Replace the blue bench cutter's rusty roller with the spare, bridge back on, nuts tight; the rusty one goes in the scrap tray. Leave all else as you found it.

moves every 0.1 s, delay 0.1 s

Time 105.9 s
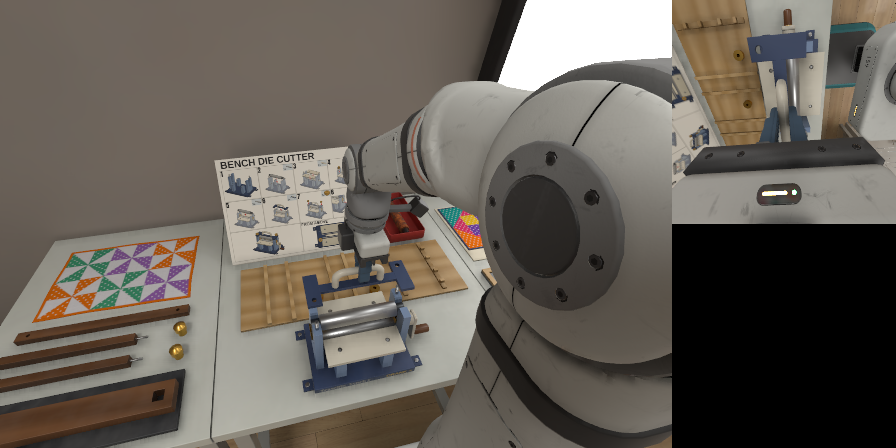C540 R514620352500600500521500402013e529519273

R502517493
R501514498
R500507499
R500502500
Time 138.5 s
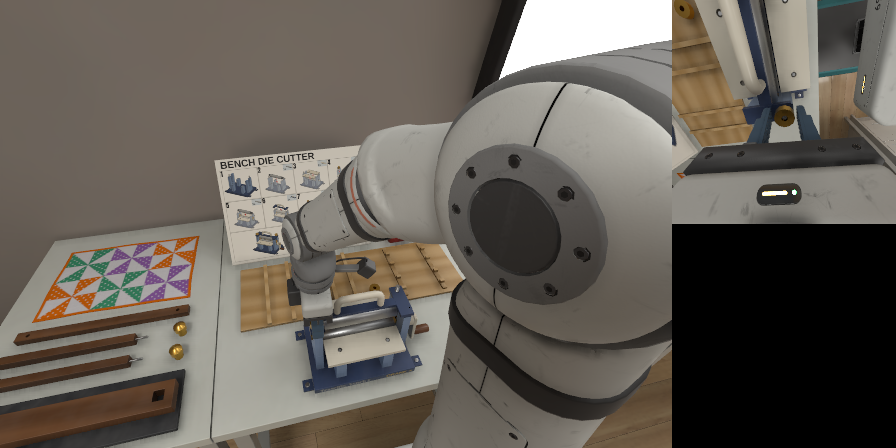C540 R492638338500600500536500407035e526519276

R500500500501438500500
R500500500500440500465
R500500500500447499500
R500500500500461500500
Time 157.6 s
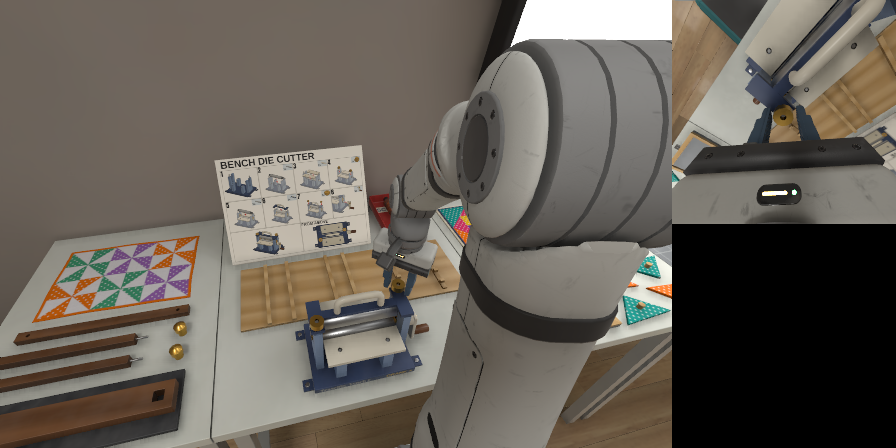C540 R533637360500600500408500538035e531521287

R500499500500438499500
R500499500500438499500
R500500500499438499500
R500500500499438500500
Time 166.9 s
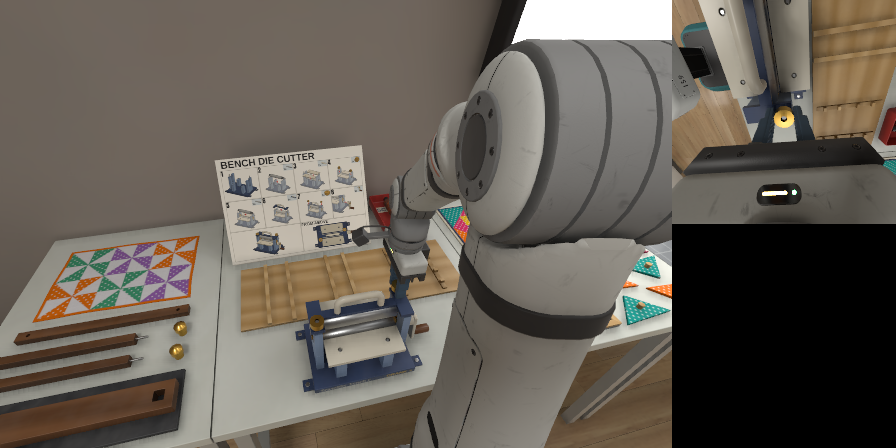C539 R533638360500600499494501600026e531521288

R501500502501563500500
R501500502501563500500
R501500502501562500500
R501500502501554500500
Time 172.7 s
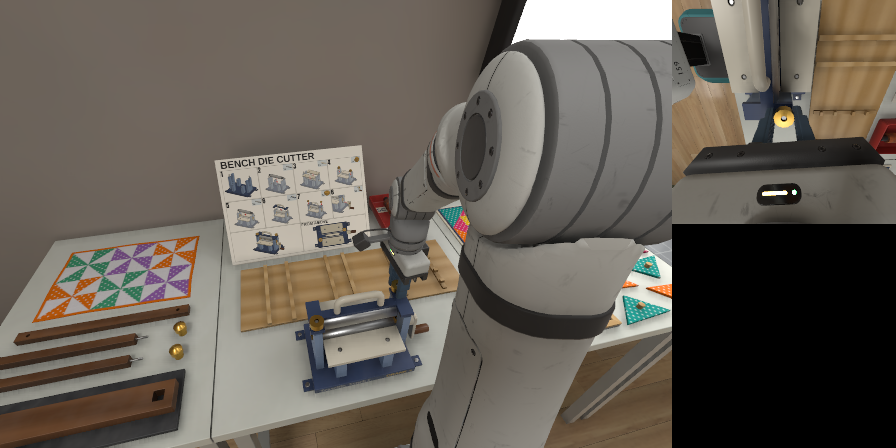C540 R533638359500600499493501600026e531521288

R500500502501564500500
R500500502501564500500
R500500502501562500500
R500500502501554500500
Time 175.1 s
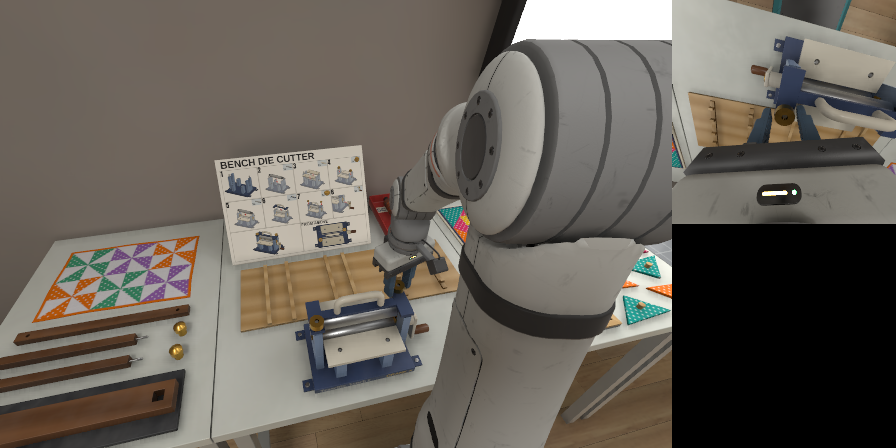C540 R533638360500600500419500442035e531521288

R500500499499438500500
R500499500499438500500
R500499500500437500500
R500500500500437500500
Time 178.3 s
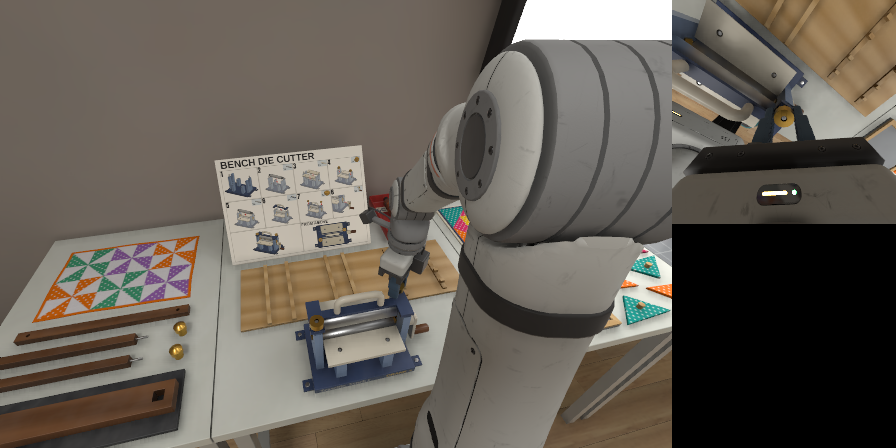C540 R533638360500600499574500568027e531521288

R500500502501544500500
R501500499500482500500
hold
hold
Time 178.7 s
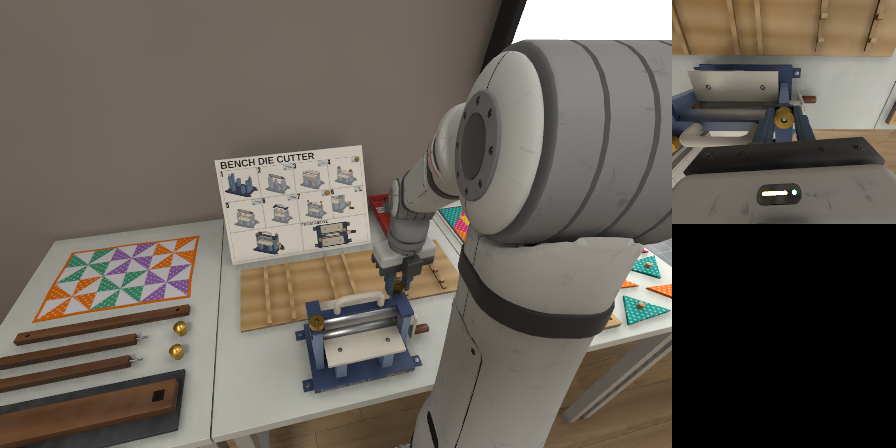C540 R533638360500600500585500552026e531521288

R501500499
hold
R501500499499506500500
R501500499499517500500
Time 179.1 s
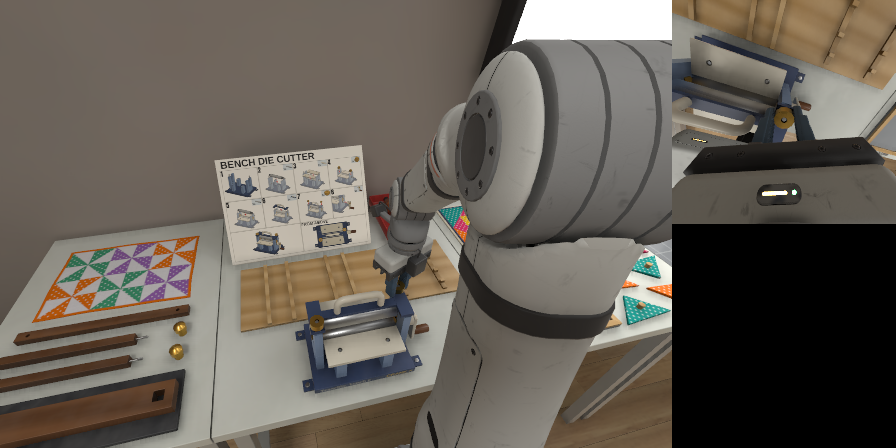C540 R533638360500600500582500557026e531521288

R501500499499525499500
R501500499500529499500
R501500499500523500500
R500500499500512500500
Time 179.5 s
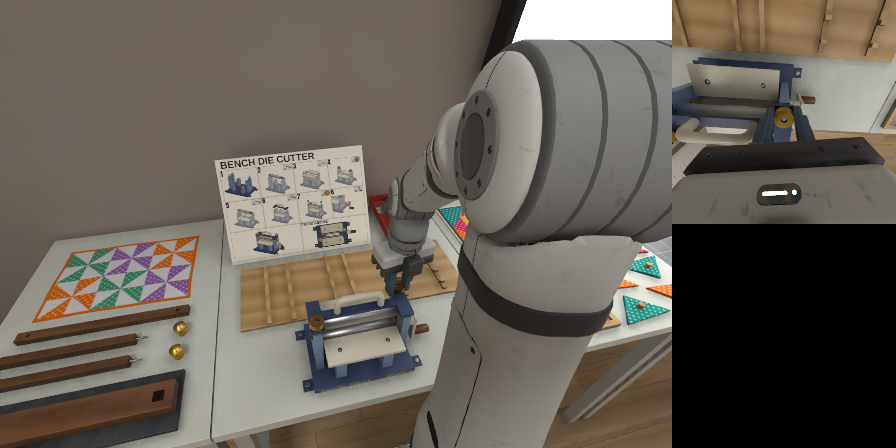C540 R533638360500600499596500527026e531521288

hold
R500500500500502500500
hold
R500500500500502500511
hold
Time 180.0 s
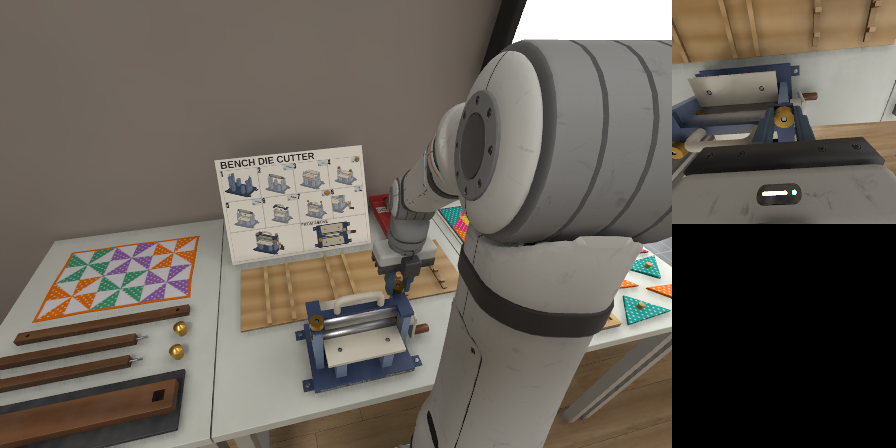C540 R533638360500600499598500522026e531521288

hold
hold
hold
hold
R500496500
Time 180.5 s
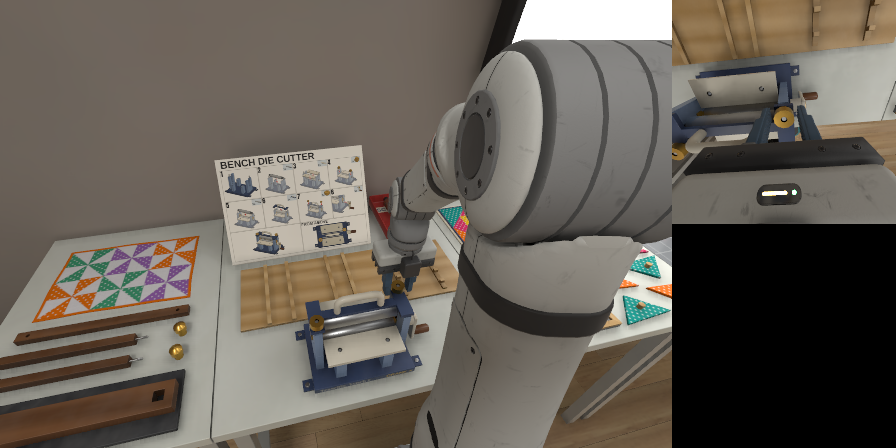C540 R533638360500600499598500520037e531521288

R500488500
R500480500
R500475499
R500471496500500500540
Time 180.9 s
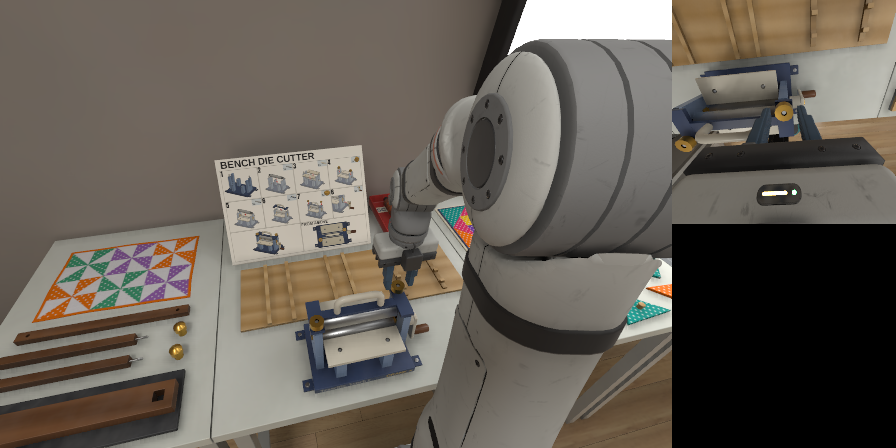C540 R533631360500600499598500520037e531520284

R500467492500500500540
R499465483500500500540
R499464474500500500540
R499468472500500500540
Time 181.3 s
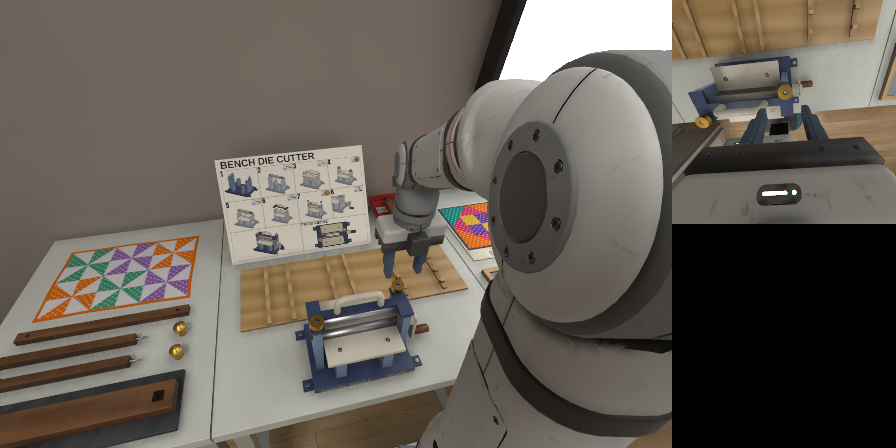C540 R533617353500600500598500520058e530519269

R500478479499500500532
R500489489499500500500
R500496496
hold
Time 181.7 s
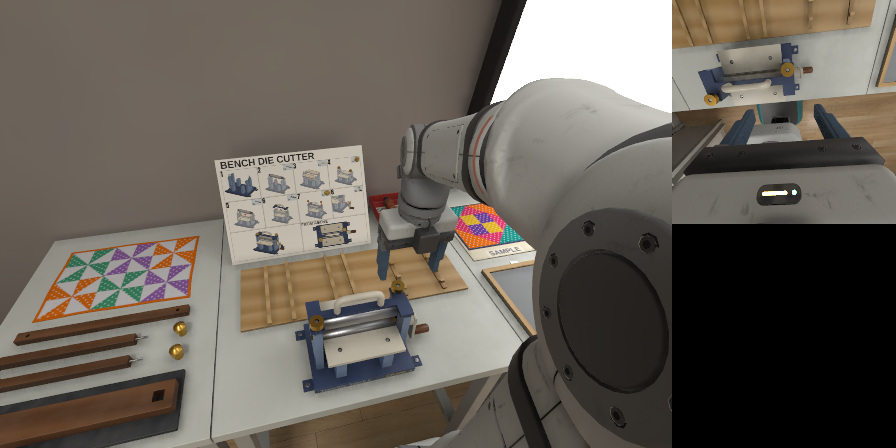C540 R533611347500600500598500520089e530519261

R500500500
hold
hold
hold
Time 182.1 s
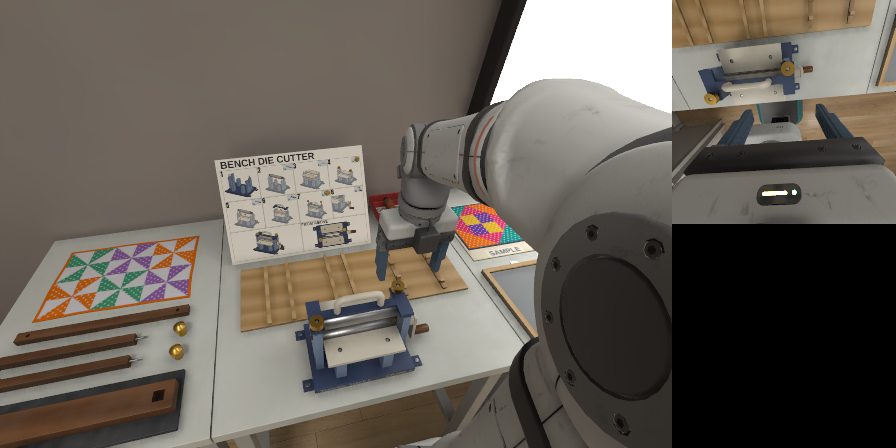C540 R533611347500600499598500520090e530519261

hold
hold
hold
hold
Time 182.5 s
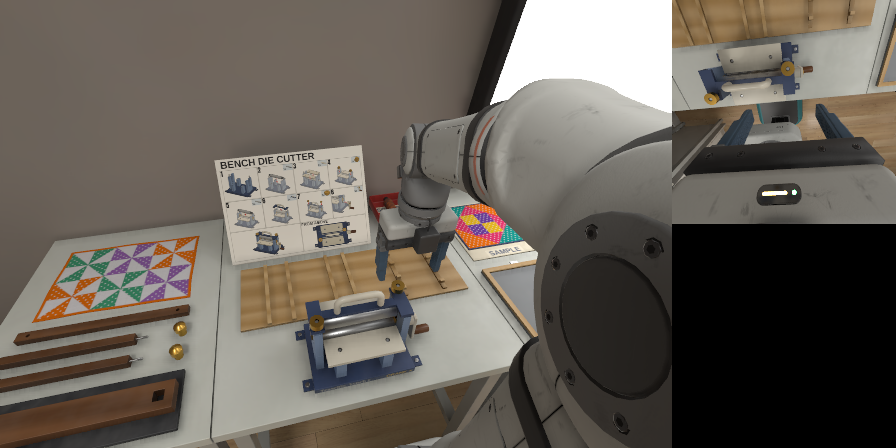C540 R533611347500600499598500520090e530519261

hold
hold
hold
hold
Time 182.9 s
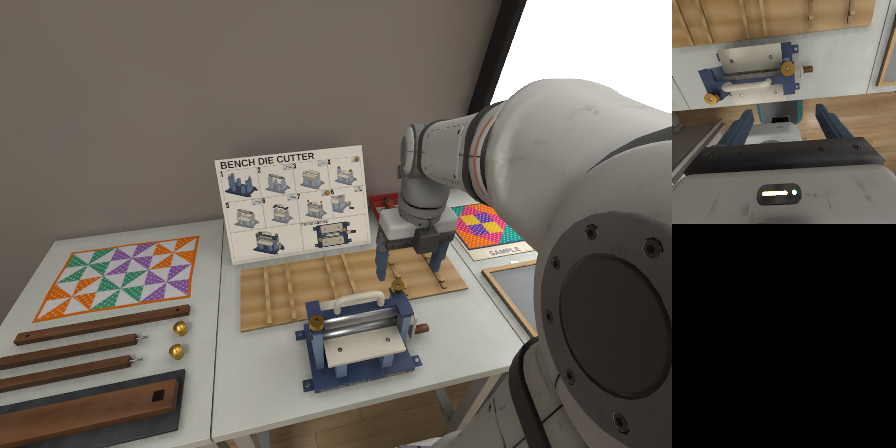C540 R533611347500600499598500520090e530519261

done
